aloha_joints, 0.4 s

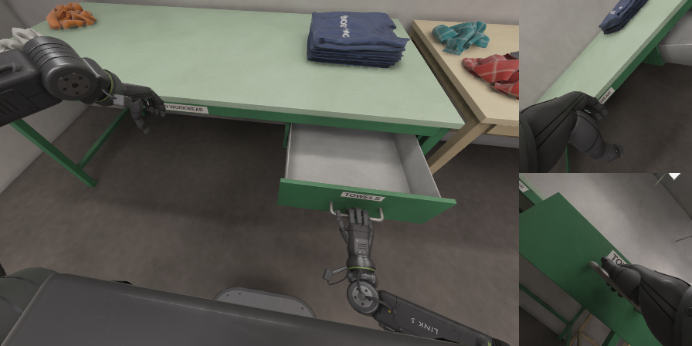R joints 2 55 -68 114 -80 -69 119, 400 -208 627, 81 0 -58, 58 1 81, 0, tips 54 80 67, 19 70 89, 4 71 94, -11 69 90, -28 79 90. L joints 127 81 -123 119 77 -57 33, 488 336 862, 1 0 -100, -99 15 -1, 51, tips 12 -8 105, 18 -71 105, 3 -71 105, -11 -71 102, -23 -73 92. Torso joints 545. Base. Head 9 54. Camera 125 12 1204, 57 9 -81, 15 -99 0
[2.215, 1.415, -2.153, 2.071, 1.339, -1.003, 0.579, 0.63, 0.012, -0.008, 0.105, 0.018, -0.071, 0.105, 0.003, -0.071, 0.105, -0.011, -0.071, 0.102, -0.023, -0.073, 0.092, 0.043, 0.957, -1.192, 1.985, -1.400, -1.212, 2.076, 0.00, 0.054, 0.080, 0.067, 0.019, 0.070, 0.089, 0.004, 0.071, 0.094, -0.011, 0.069, 0.090, -0.028, 0.079, 0.090, 0.545, 0.000, 0.000, 0.000, 0.150, 0.948]

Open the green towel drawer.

[2.217, 1.416, -2.153, 2.072, 1.339, -1.004, 0.580, 0.63, 0.013, -0.007, 0.104, 0.017, -0.072, 0.105, 0.004, -0.071, 0.105, -0.011, -0.071, 0.102, -0.024, -0.073, 0.092, -0.137, 0.946, -1.084, 2.018, -1.513, -1.216, 2.086, 0.00, 0.054, 0.080, 0.067, 0.019, 0.068, 0.088, 0.004, 0.071, 0.094, -0.011, 0.065, 0.089, -0.027, 0.073, 0.092, 0.544, 0.000, 0.000, 0.000, 0.150, 0.948]
